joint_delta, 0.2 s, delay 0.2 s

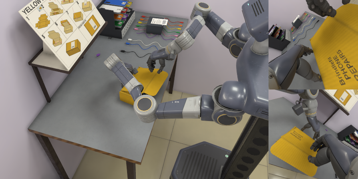R joints 28 98 -82 114 61 -86 87, 457 -31 161, 5 8 -100, 100 3 5, 22, tips 15 27 124, 21 64 126, 4 64 125, -12 64 122, -28 66 109. L joints 13 81 -75 46 104 -73 -62, 607 7 70, 4 0 -100, -1 100 0, 91, tips 16 5 124, 21 -101 126, 4 -102 125, -12 -102 121, -27 -99 105. Torso joints 536. Base. Camera 140 856 1005, 31 -62 -73, -90 -43 -2

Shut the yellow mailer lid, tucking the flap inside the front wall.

R507531546613515444585491t500508498i500495499m500498500r500498500l500500500 L500498499501499502501499t502499499i500499500m500500500r500501500l499497498 T501 B500500500
